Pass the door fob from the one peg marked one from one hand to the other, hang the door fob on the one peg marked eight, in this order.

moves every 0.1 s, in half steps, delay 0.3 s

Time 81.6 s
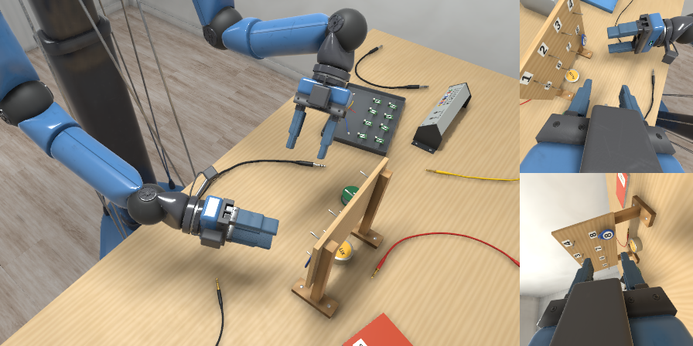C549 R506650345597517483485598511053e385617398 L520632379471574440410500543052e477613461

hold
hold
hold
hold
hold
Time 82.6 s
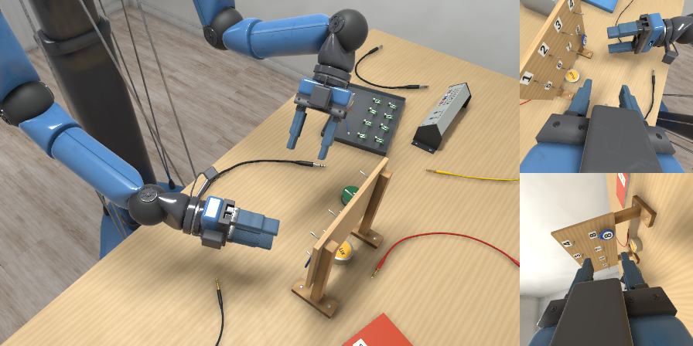C549 R506650344597517483485598511053e385617398 L520632379471574440410500543052e477613461

hold
hold
hold
hold
hold
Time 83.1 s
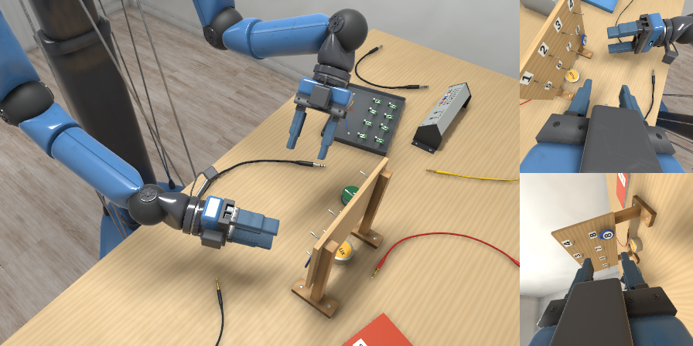C549 R506650344597517483485598511053e385617398 L520632379471574440410500543052e477613461

done
